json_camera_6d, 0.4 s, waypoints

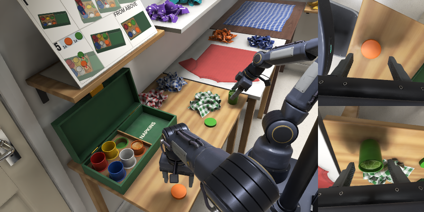R 375 -66 1201, -37 61 70, -33 62 -71, 70. L 67 259 826, 8 77 64, -97 -10 24, 75. Base. Camera 802, -8 -77 -64
{"right": {"position": [0.375, -0.066, 1.201], "rotation": [0.868, 0.496, 0.033, -0.327, 0.620, -0.714], "gripper": 0.070}, "left": {"position": [0.067, 0.259, 0.826], "rotation": [-0.247, 0.632, -0.735, -0.966, -0.101, 0.238], "gripper": 0.075}, "base": [0.000, 0.000, 0.000]}

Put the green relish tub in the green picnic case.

{"right": {"position": [0.373, -0.062, 1.206], "rotation": [0.868, 0.496, 0.034, -0.327, 0.621, -0.712], "gripper": 0.067}, "left": {"position": [0.067, 0.259, 0.826], "rotation": [-0.247, 0.632, -0.735, -0.966, -0.101, 0.238], "gripper": 0.075}, "base": [0.000, 0.000, 0.000]}
